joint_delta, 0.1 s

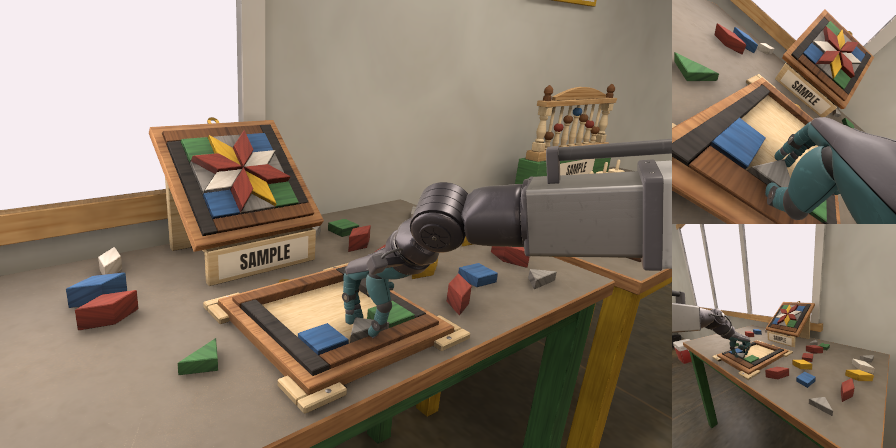R joints -40 78 92 -22 -46 40, 585 401 883, 0 3 -100, 98 20 1, 31, tips 16 22 122, 24 67 123, 6 68 123, -7 29 65, -17 31 57. Torso joints 703. Base. Camera -7 728 1281, 85 -39 -34, -40 -91 5

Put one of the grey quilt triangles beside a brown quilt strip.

R501507498503495495516t500491500i499511500m500511500r499500505l500500504 B500500500
